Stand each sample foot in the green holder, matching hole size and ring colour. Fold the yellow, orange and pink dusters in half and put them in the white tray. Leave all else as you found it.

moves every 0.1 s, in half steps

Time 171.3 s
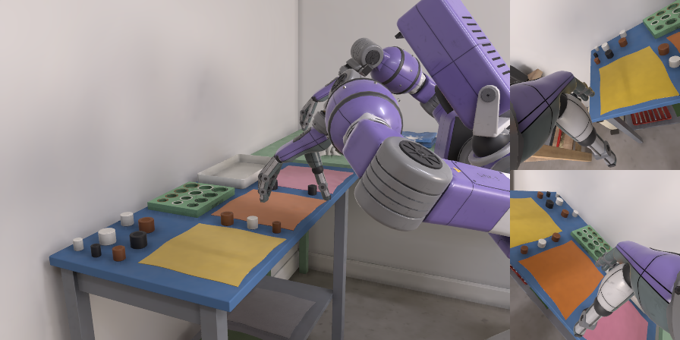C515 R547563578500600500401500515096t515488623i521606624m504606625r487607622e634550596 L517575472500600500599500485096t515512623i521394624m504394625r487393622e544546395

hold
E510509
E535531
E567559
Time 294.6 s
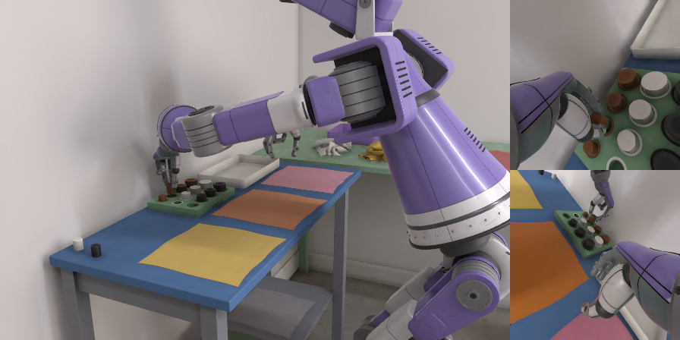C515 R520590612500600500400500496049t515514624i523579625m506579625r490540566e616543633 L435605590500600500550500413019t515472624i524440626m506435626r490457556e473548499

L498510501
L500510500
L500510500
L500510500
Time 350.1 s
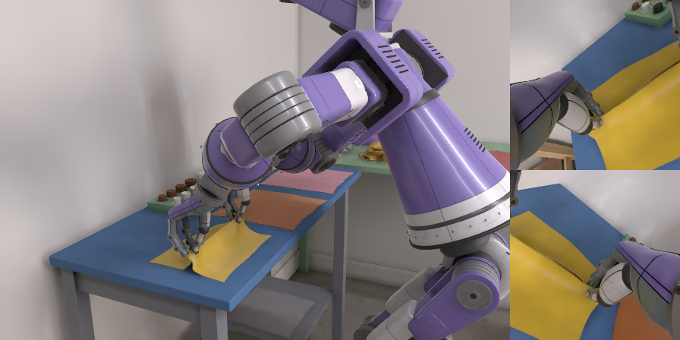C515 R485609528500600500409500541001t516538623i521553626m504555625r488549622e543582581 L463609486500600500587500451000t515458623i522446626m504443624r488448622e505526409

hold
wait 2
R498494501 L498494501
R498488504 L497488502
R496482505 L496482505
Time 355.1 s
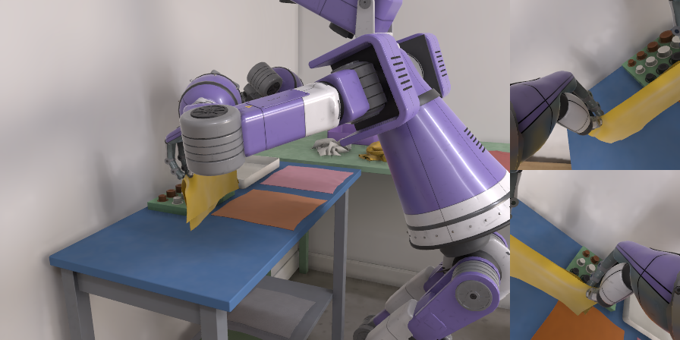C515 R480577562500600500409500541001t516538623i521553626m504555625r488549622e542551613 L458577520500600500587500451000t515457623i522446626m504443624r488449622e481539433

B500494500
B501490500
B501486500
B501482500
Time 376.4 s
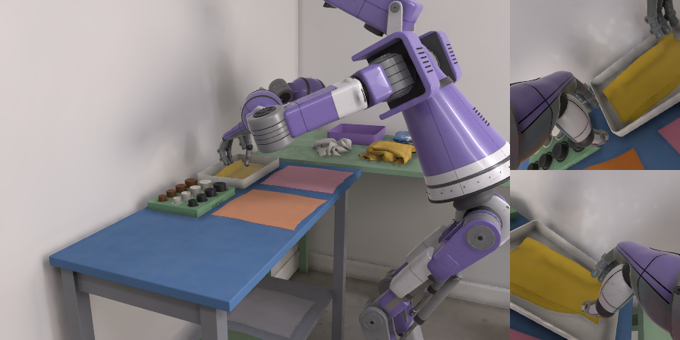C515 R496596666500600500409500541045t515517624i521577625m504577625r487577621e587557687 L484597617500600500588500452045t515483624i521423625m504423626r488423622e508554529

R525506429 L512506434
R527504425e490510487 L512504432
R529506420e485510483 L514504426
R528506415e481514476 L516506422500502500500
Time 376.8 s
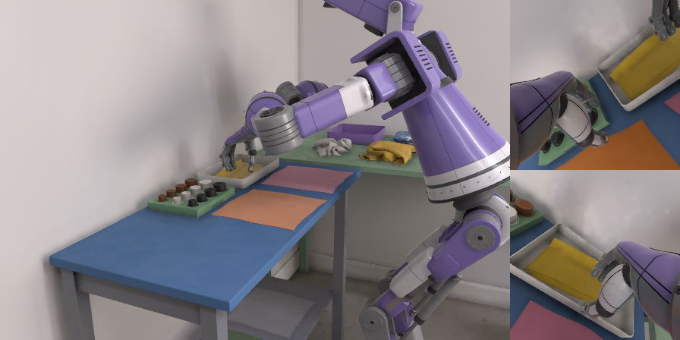C515 R502598650499600501409499542046t515516624i521577625m504577625r487578621e585560684 L487598602500600500587500451046t515484624i521423625m504423626r488422622e512552514

R531506411499502498500e477518470 L517506420
R530504410e474518464 L516506418
R530506410e472520461 L516506418
R531506411e471520457 L516506418
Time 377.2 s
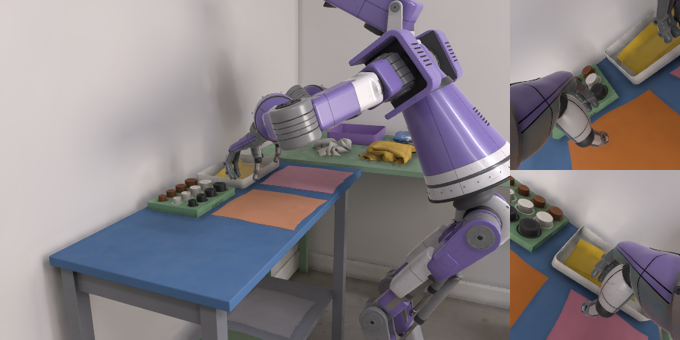C515 R509599630500600500410500543046t515516624i521577625m504577625r487578621e580564676 L491599585500600500587500450046t515484624i521423625m504423626r488422622e520545497

R532506413500502500500e472520454 L515506421499502498500
R530506414e470518450 L516506422
R527506418e472516449 L516506425
R526506423 L513506429
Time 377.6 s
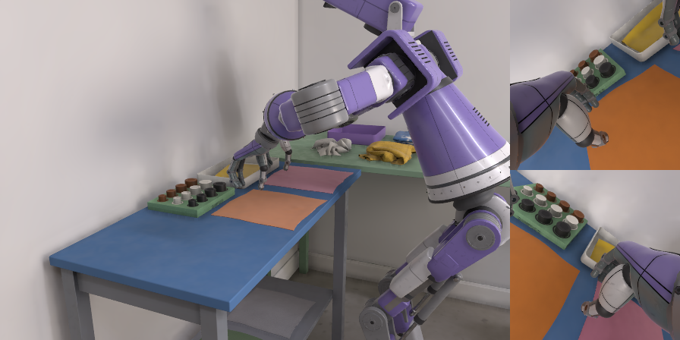C515 R515600612499600500410499544046t515516624i521577625m504577625r487578621e574568666 L495600568500600500586500449046t515484624i521423625m504423626r488422622e531533483

R525508429 L511512437
R522516435499502498500 L511520444500502500500
R517528455 L508530460
R510538473 L504538476
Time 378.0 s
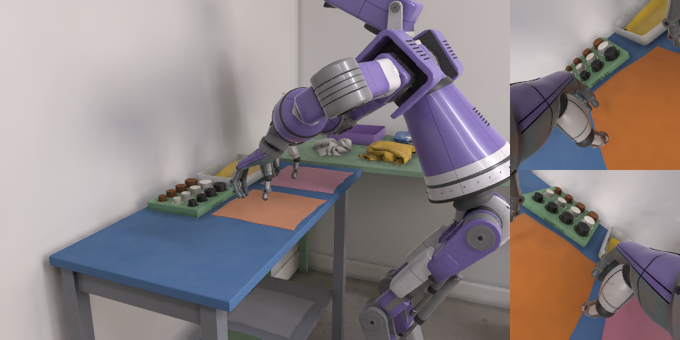C515 R520603599500600500411500545046t515516624i521577625m504577625r487578621e571572656 L497604556500600500586500449046t515484624i521423625m504423626r488422622e539525478

R504542488 L500540493
R500538496 L500534500
R500524500 L500520500
hold
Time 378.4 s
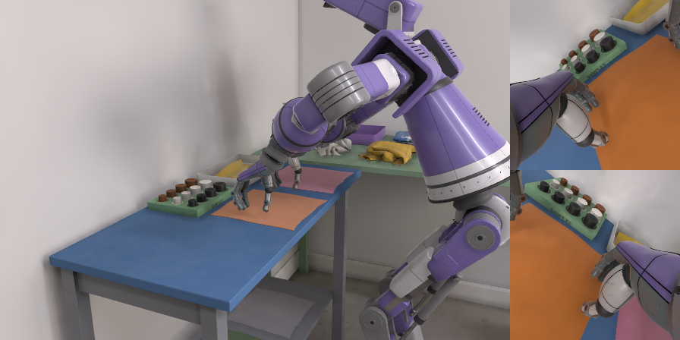C515 R520611597500600500411500545046t515516624i521577625m504577625r487578621e573575654 L497611555500600500586500449046t515484624i521423625m504423626r488422622e538527479

hold
hold
R500510500e499496503 L498508501
R500518500 L498518501
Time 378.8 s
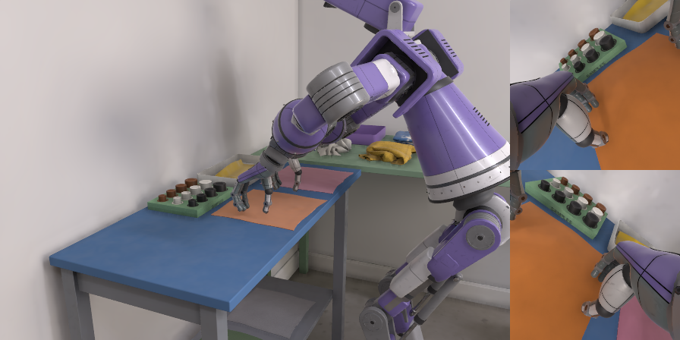C515 R521612597500600500410500544046t515516624i521577625m504577625r487578621e573575655 L497612555500600500586500449046t515484624i521423625m504423626r488422622e537528479

R500520500 L498522501
R500518500 L498518501
R500512500 L500512500
hold
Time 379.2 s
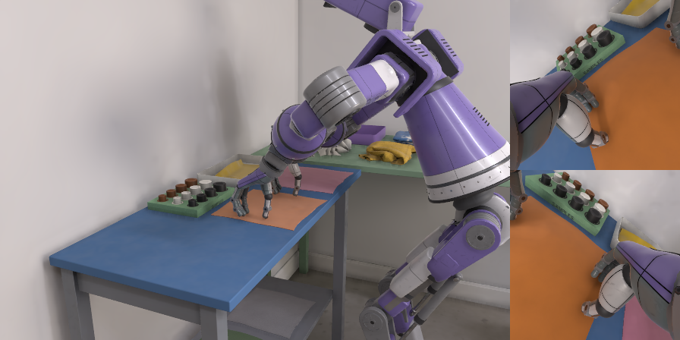C515 R520615597500600500410500545046t515516624i521577625m504577625r487578621e574576655 L497616555500600500586500449046t515484624i521423625m504423626r488422622e536530480

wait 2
R500502500
R500504500 L500502500
R500506500 L500504500
R500506500 L500504500
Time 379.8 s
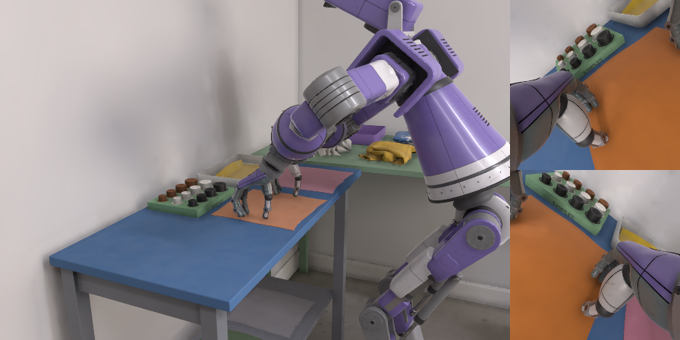C515 R520616597500600500410500544046t515516624i521577625m504577625r487578621e574576655 L497616555500600500586500449046t515484624i521423625m504423626r488422622e536530480

R500506500 L500504500
R500506500 L500504500
L500504500m500499500
R500506500
L500504500
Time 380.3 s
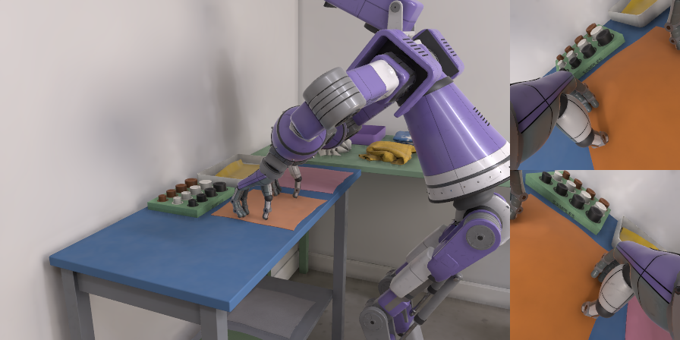C515 R520617597500600500410500545046t515516625i521577625m504577625r487578621e574577655 L497616555500600500586500449046t515484624i521423625m504423625r488422622e536530480

hold
hold
Ri500501500 Li500499500
Rt500501501m500501501
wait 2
Rt500506500i500496500m500495500r500495500 L500504500t500495500i500504500m500504500r500505500
R500506500
R500504500t500506499i500495500m500495500r500495500 Li500505500m500505500r500505500
Rt500502499i500496500m500494500r500495500 Lt500495500i500505500r500505500
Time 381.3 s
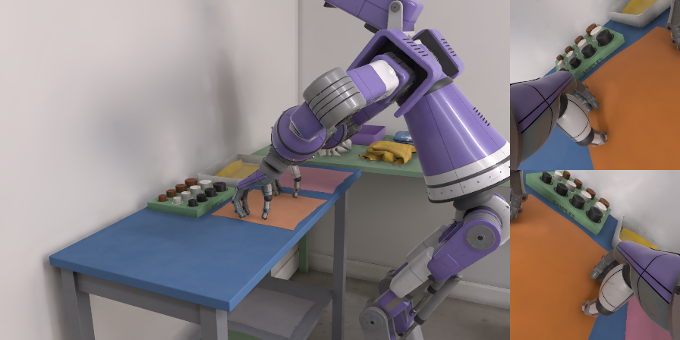C515 R520617597500600500410500544042t515517625i521573625m504575626r487573621e574577654 L497616555499600500586500449041t515482624i521426625m504424625r488427622e536531480

Ri500496500r500495500 Li500505500m500505500r500505500
Ri500496500m500494500r500495500 Lt500495500i500505500m501500500r500505500
Ri500496500m500499499r500495500 Lt500494500i500505500r500505500
Ri500496500r500495500 L502504499i500505500m500499500r500505500
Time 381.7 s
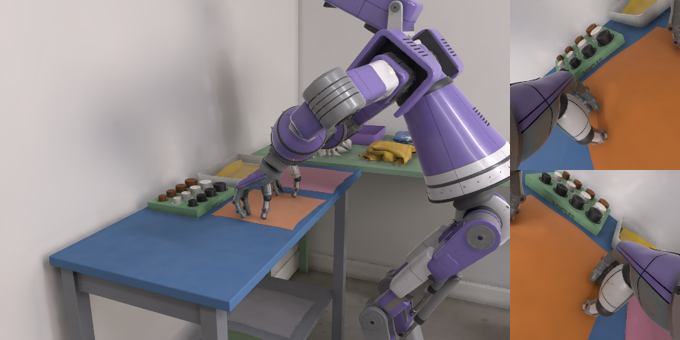C515 R520617597500600500410500544037t515519624i521569625m504573626r487568621e574576654 L497616556499600500586500449037t515479625i521430626m504426625r488432622e536531480

R503506501i500496500r500495500 Lt500494500i500506500r500505500
Ri500496500m500500501r500495500 Lt500494499i500502499r500505500
Ri500495500r500495500 L502504499t500494499r500505500
Ri500494500r500495500 Lt500494500r500505500
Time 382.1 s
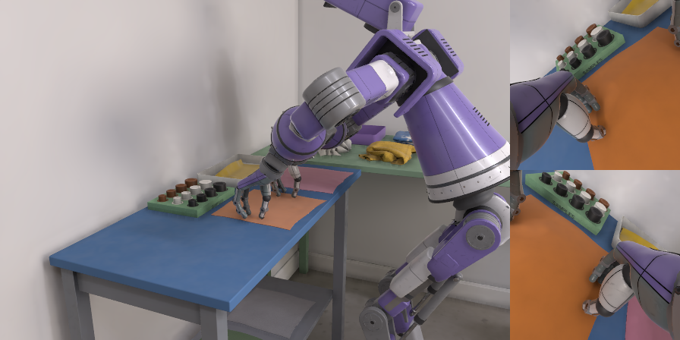C515 R520617597500600500410500544036t515519624i521566626m504573625r487561622e574577655 L497616556499600500586500449030t515473624i521430626m504425625r488439622e536531480

Ri500494500r500495500 Li500501500r500505500
Rm500501499r500495500 Lt500496500i500499500r500505500
Rt501506500i500495498m500497499r500504500 Lt501494500i500499500r500505500
Rt501510499i499492497m500496499r500505500 L499504498r500506500
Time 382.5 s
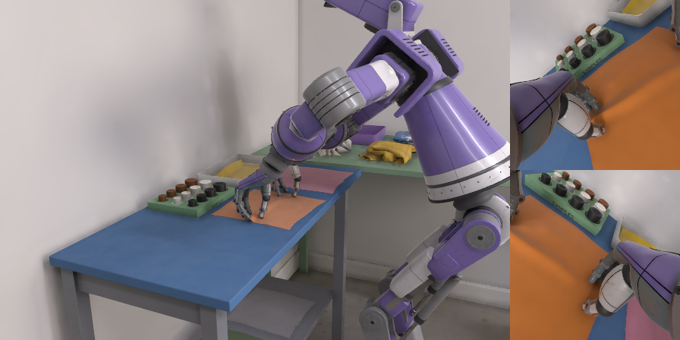C515 R520617597499600500410499545034t515520624i521564626m504573625r487556622e574577655 L497616555500600500586500449028t514470625i521430625m504424625r488445622e536530480

Rt501512498i499491497m500495499 Lt501498499r500503500
Rt501510498r500501500 Lt501493498i500503500m500503500r500487500
Rt500508499i500496500m500497500r500499500 Lt501489496i500506499m500504499
Rm500497500 Lt501487496i500507499
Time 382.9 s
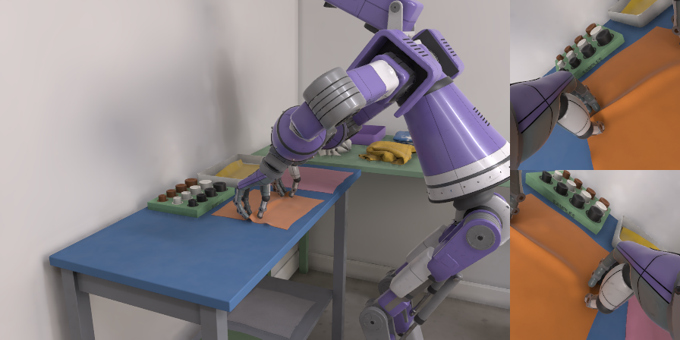C515 R520617597500600500410500544018t516530623i520556624m504569624r487561622e575577655 L497616555500600500586500449019t515464624i521433625m504426625r488438622e536530480

R500504500t500505499i500497499m500496500r500498500
Rt500506499i500497499m500496500r500497500 Lt500497499
Rm500495500 Lt499509503i500499501m500501501r500504499
Ri500498500 Lt499506503i500502501m500504501r500506499
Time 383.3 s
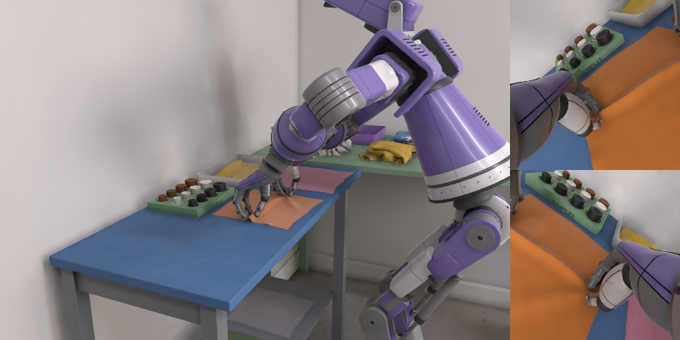C515 R520617597500600500410500544012t515533623i521552623m504568625r487558622e575577655 L497617555500600500586500449012t516458622i521436625m504427625r488435622e536531480

Rt500504499i500498500r500498500
Ri500498500m500495499r500498500 L502504499t500499501i500504500m500505500r500505500
R500500500500500500500t501504499i500498500r500498500 L500500500500500500500t500497501i500505500m500506500r500504500
Rr500498500 Lt500497500i500505500m500503500r500504500
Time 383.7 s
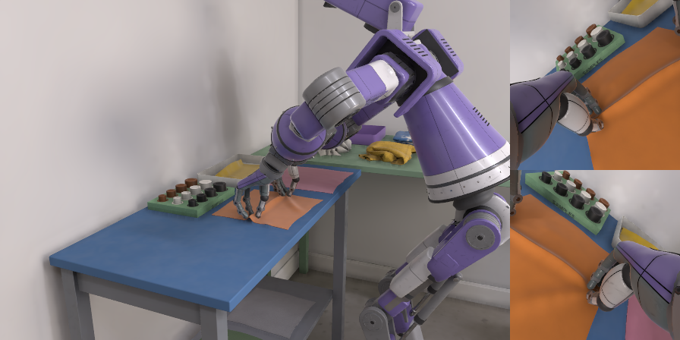C515 R520617597500600500410500544007t515535622i521551624m504564624r487556622e574577655 L497616556499600500586501449012t515462625i521439626m504430626r488442621e536530480

Ri500498500m500497500 Lt500496500i500506500m500499500r500505500
Ri500497499 Lt500493500i500507500r500504500
Rt501503499m500498500r500499500 Li500504499r500504500
Rt501504499i500497499r500498500 Lt500493499i500502499r500505500
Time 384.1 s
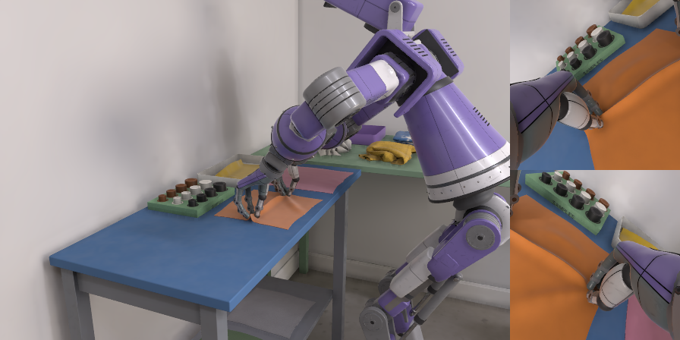C515 R520617597500600500410500544004t515536622i521549624m504561624r487554622e574577655 L496616556499600500586501449008t515459626i521442627m504429626r488447621e536530480

Lt500495498i500507498m500504499r500498500
Rm500499500 Lt501490497i499511498m500505499r500498500
Ri499497499r500499500 Lt501486495i499514497m500506499r500498500
Rt501504499m500499500
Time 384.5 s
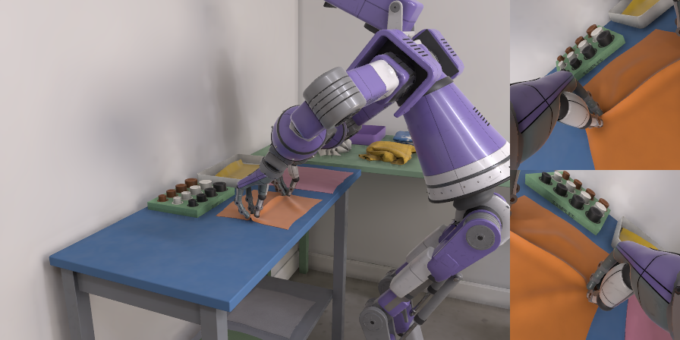C515 R520617597500600500410500544003t515537622i521549624m504560624r487552622e574577655 L496616556499600500586501449004t515458626i521444627m504434625r487446621e536530480

Rm500499500
Ri500496499 Li499511496
Rr500499500
Rt501504499m500499500
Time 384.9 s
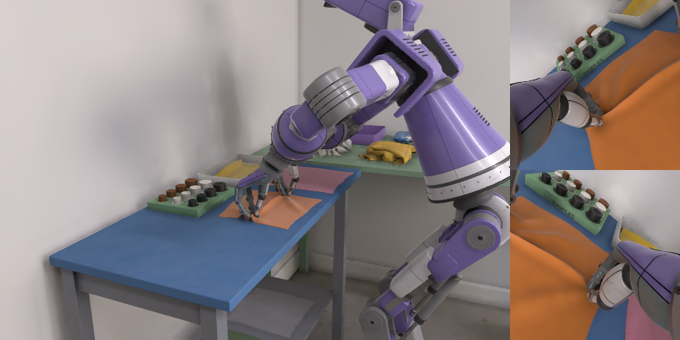C515 R520617597500600500410500544001t515538622i521549624m504559624r487552622e574577655 L497616555499600500586501449002t515457625i522444627m504436624r487446622e536530480

hold
Rt501504500i500497499m500499500r500499500
hold
Rt500499502i500499500m500497501r500496500
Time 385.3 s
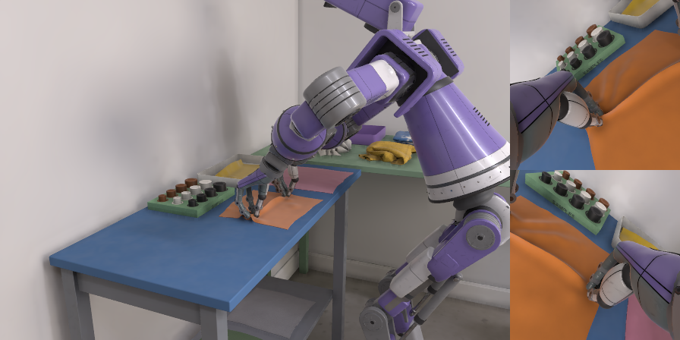C515 R520617597500600500410500544000t515539623i521549624m504558624r487550622e575577655 L497616555499600500586501449002t515457625i522444627m504436624r487446622e536530480

Rt500500502
Rt500501501i500498500m500497501
Rt500504501m500495500
R500500500t500495500i500511500m500504500r500511500
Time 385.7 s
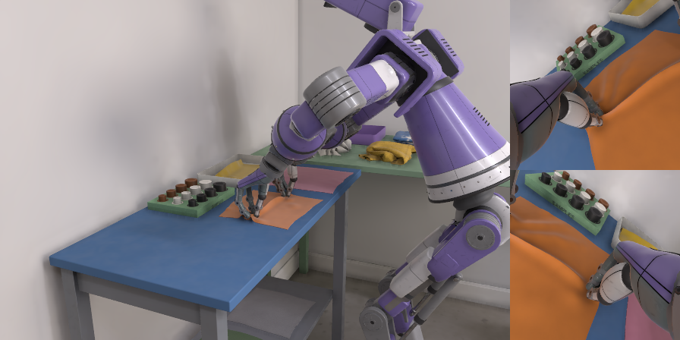C515 R520617597499600500410499544000t515539625i521549625m504555626r487547622e574576655 L497616555499600500586501449002t515457625i522444627m504436624r487446622e536530480

R500494500t501487500i500512500m500512500r500519500
R500488500t501481499i501518500m500517499r499520500
R499484498t500488500i500513501m500511500r500512500
R499482498t500496500i500508500m500504500r500506500
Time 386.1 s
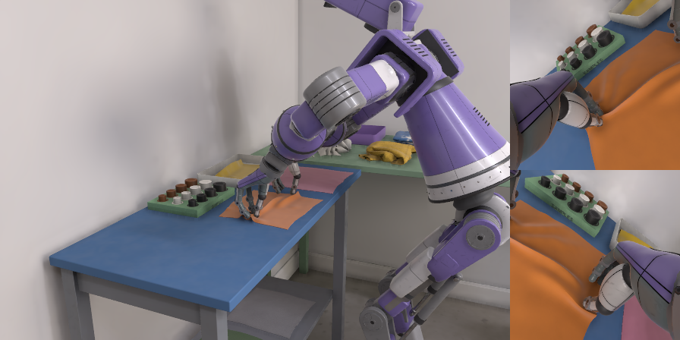C515 R520614597500600500410500544031t515523624i522567626m504571625r487568622e574576655 L497616555499600500586501449002t515457625i522444627m504436624r487446622e536530480

R500482500i499503500m500499500
R500484500
hold
hold
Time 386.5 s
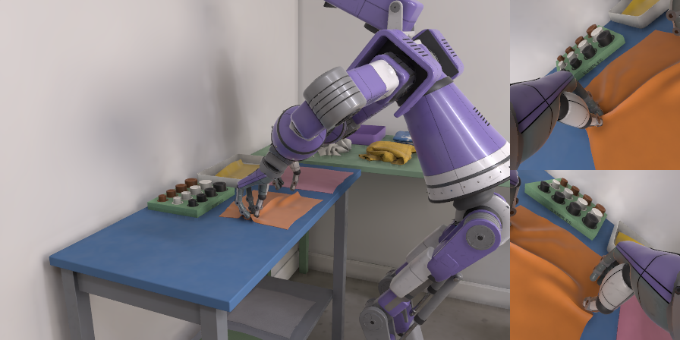C515 R520611597500600500410500544030t515524624i521569626m504569625r487569622e573575655 L497616555499600500586501449002t515457625i522444627m504436624r487446622e536530480

hold
Ri500502500
Rt499493502i499510502m500492495r501496498
Rt499480502i497523502m501481480r501482487
Rt500471499i496527499m502475462r502470466
Rt500472497i495525496m502483462r502475456
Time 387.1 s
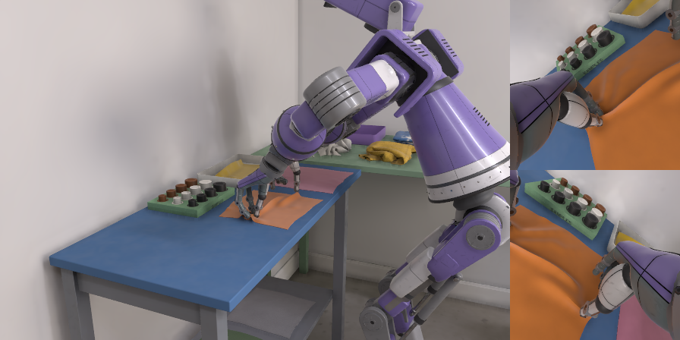C515 R520611597500600500410500544049t515506626i518591628m505549604r488550607e573575655 L497616555499600500586501449002t515457625i522444627m504436624r487446622e536530480

Ri497515496m501494471r502490461
Rt500491498m500499489r501500478
Rm500500495
Rm500500497r500501497
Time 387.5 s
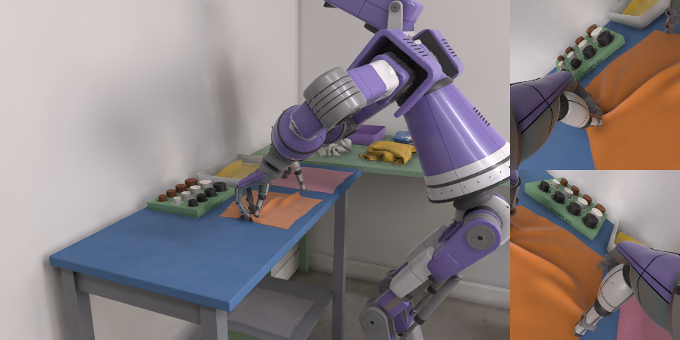C515 R520611597500600500410500544070t515488623i515603625m506543577r490540568e573575655 L497616555499600500586501449002t515457625i522444627m504436624r487446622e536530480

Rt500505502i499496501
R498502501t500510502i499490501
R497502502t500512501i500489500
R497502502t500512500
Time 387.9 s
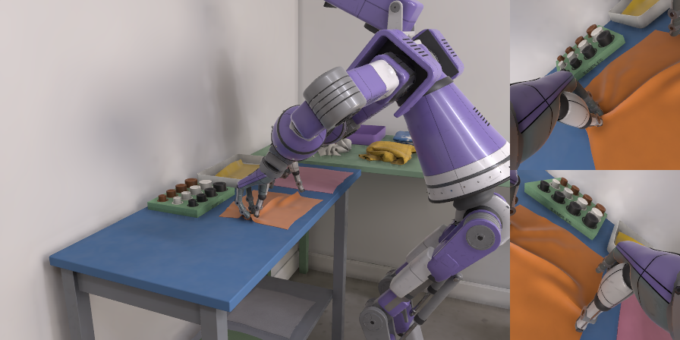C515 R520612597500600500410500544056t515496625i515592627m506543574r490541567e573575655 L497616555499600500586501449002t515457625i522444627m504436624r487446622e536530480

R497502502t500507499
R497504502t500506499i500495499
R497506499t500510500i500489500
R499508498t500511500i500487500
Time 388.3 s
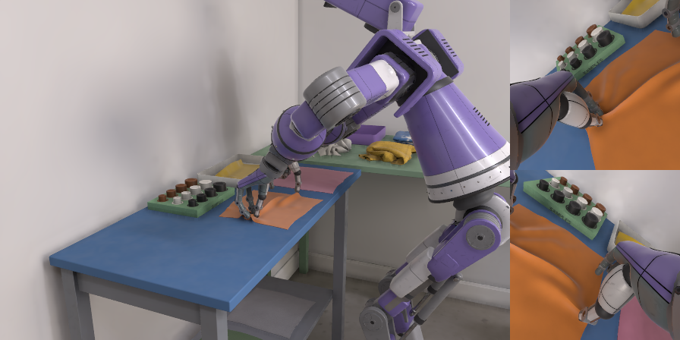C515 R519612598500600500410500544042t515507625i515585625m506543574r490541567e573575655 L497616555499600500586501449002t515457625i522444627m504436624r487446622e536530480

R500508500t500510500i500495500
R500506500t500503500i500495500
R500506500t500502500
R500506500t500502500
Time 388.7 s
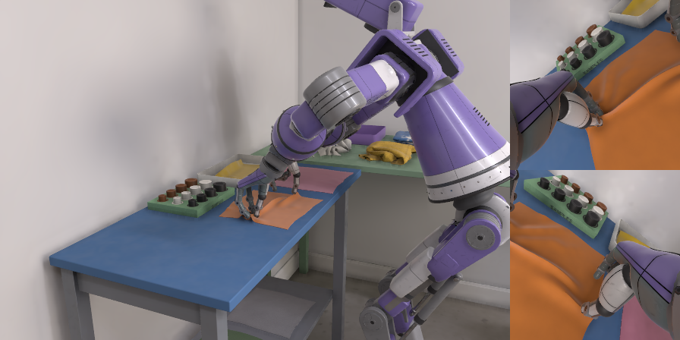C515 R519614597500600500410500544030t515515625i515576625m506543574r490541567e574576655 L497616555499600500586501449002t515457625i522444627m504436624r487446622e536530480

R500506500t500499500i500499500
R500506500t500505499i500494499m500500499r500500499
Rt500502500i500499500m500501500
R498504501t500504500i500497500
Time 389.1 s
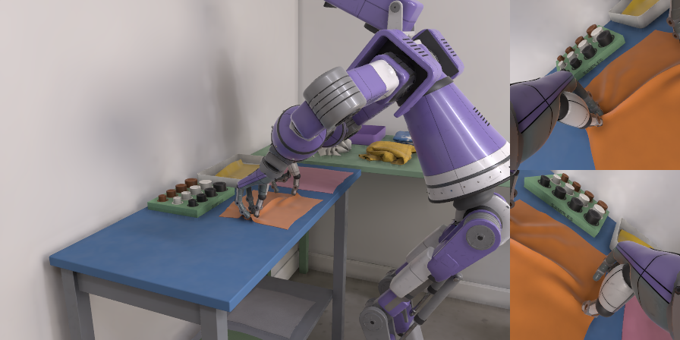C515 R520615597500600500410500544025t515518624i515572625m506543573r490541566e574576655 L497616555499600500586501449002t515457625i522444627m504436624r487446622e536530480

Rt500500501i500503500m500500501
Rt500499500i500502500
Rt500499500
hold
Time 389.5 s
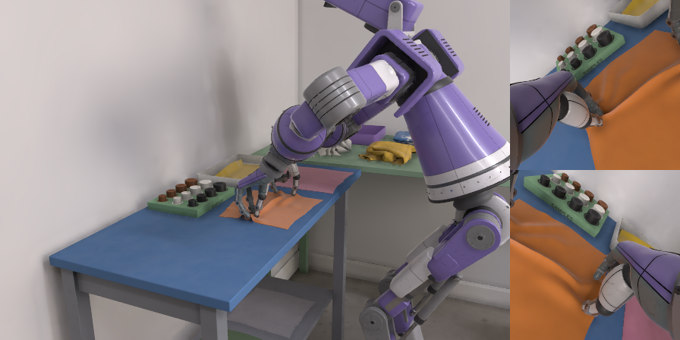C515 R519615598500600500410500544026t515518625i515575625m506543574r490541566e574576655 L497616555499600500586501449002t515457625i522444627m504436624r487446622e536530480

hold
R498498497
R497494495
R493490492
R491490489
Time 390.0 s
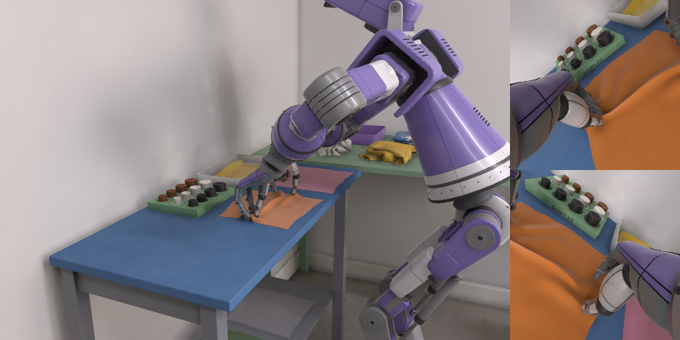C515 R519614597500600500410500544026t515518625i515575625m506543574r490541566e573576654 L497616555499600500586501449002t515457625i522444627m504436624r487446622e536530480

R488494484
R489498481e486492485
R490504483
R493510488
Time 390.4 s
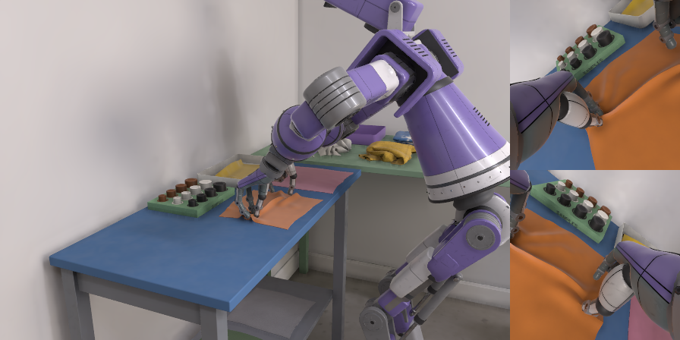C515 R517614593500600500410500544026t515518625i515575625m506543574r490541566e571575650 L497616555499600500586501449002t515457625i522444627m504436624r487446622e536530480

R496512493
R498510497
R499506498
hold
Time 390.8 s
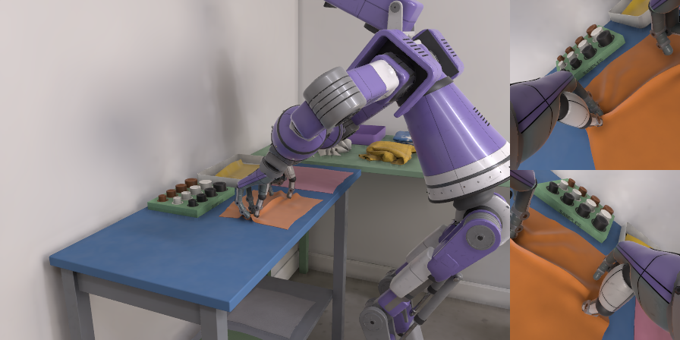C515 R516615592500600500410500544026t515518625i515575625m506543574r490541566e571575649 L497616555499600500586501449002t515457625i522444627m504436624r487446622e536530480

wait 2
R498502501
R498504501
R500506500
R500506500
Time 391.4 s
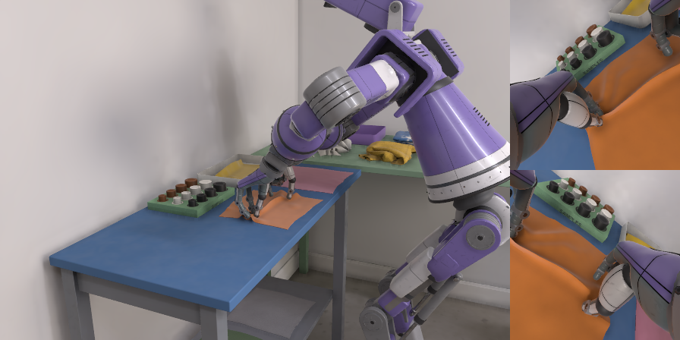C515 R516616592500600500410500544026t515518625i515575625m506543574r490541566e571576649 L497616555499600500586501449002t515457625i522444627m504436624r487446622e536530480

R500506500
R498506501
R500506500
R500506500
hold
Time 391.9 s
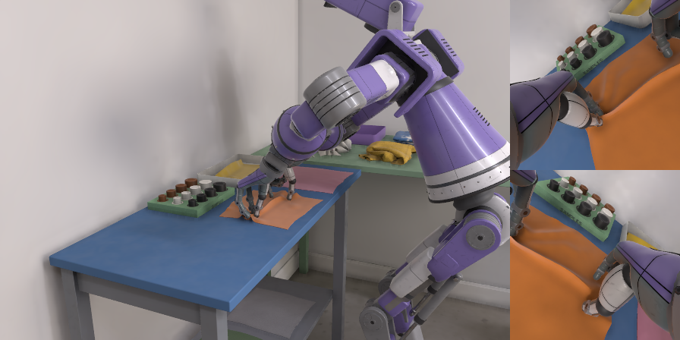C515 R516617592500600500410500544026t515518624i515575625m506543574r490541566e571576649 L497616555499600500586501449002t515457625i522444627m504436624r487446622e536530480

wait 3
Rt501506500i500496500
R500504500
Ri500496500
R498504501t501506500i500495500
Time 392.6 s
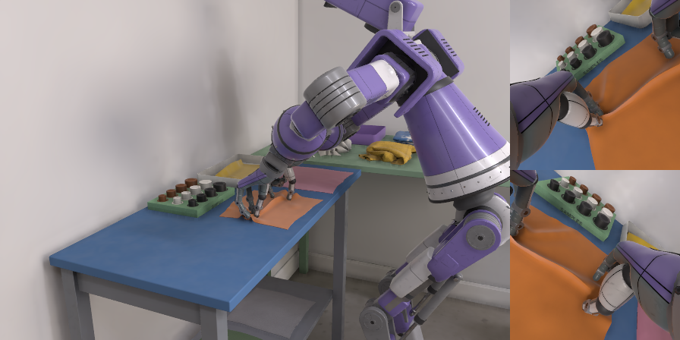C515 R516617592500600500410500544023t515519625i515573625m506543574r490541566e571576649 L497616555499600500586501449002t515457625i522444627m504436624r487446622e536530480

Rt501501500
Ri500495500
Ri499495500
Ri500495500
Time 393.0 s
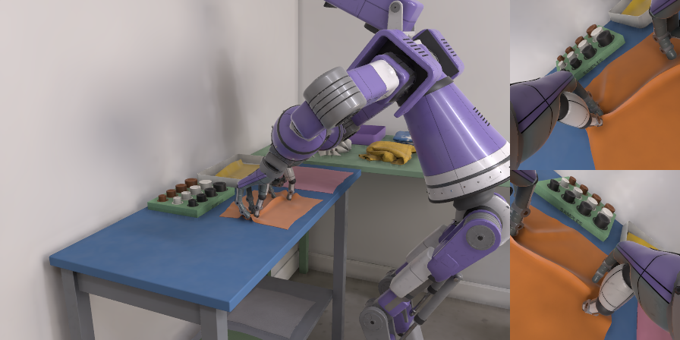C515 R516617592500600500410500544021t515519625i515567625m506543574r490541566e571576649 L497616555499600500586501449002t515457625i522444627m504436624r487446622e536530480

Ri500495500
Ri500495500
Ri500495500
Ri500494500
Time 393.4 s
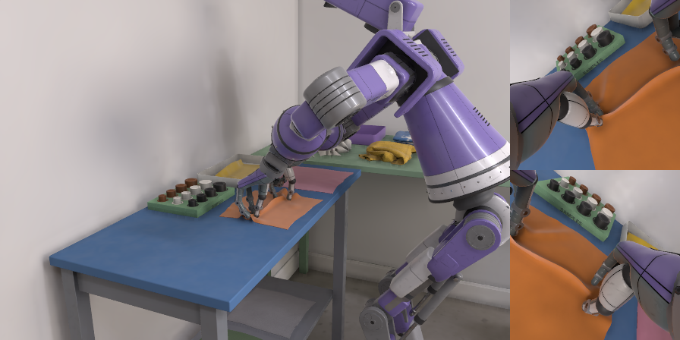C515 R516617592500600500410500544019t515519625i515563626m506543574r490541566e571576649 L497616555499600500586501449002t515457625i522444627m504436624r487446622e536530480

Ri501494500
Ri501493500
R500504500i501492499
Ri501491499
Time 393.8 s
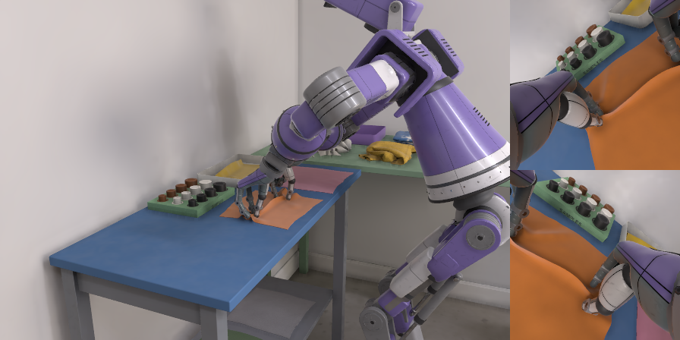C515 R516617592499600500410499545016t515520625i516558627m506543574r490541566e571576649 L497616555499600500586501449002t515457625i522444627m504436624r487446622e536530480

Ri502491498
Ri501493498
Ri501496499
hold
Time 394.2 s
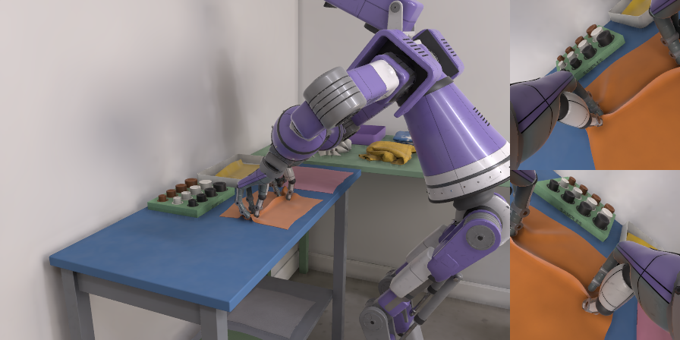C515 R516617592500600500410500544010t515521625i517549625m506543574r490541566e571576649 L497616555499600500586501449002t515457625i522444627m504436624r487446622e536530480

R500504500
Rt500509499i500498499
Rt501514498i501493497m500500497r500500498
Rt501517497i502491496r500500497
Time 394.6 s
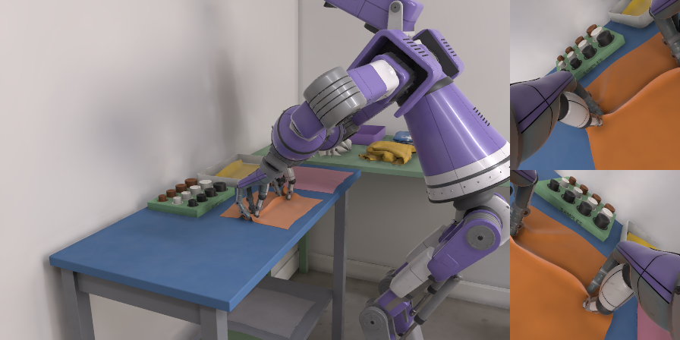C515 R516617592500600500410500544005t515524624i518545623m506543574r490541565e572576649 L497616555499600500586501449002t515457625i522444627m504436624r487446622e536530480

Ri501493497m500500497
R498504501m500500497r500500497
Rm500500497r500500497
Rm500500497
